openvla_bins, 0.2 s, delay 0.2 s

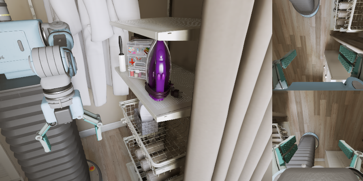R -566 229 317, 5 89 46, -93 20 -29, 120. L -170 143 443, 5 89 46, 93 -20 30, 120. Camera 348, -5 -89 -46

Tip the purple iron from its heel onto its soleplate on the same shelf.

128 128 128 128 128 128 255 139 128 137 140 150 120 225
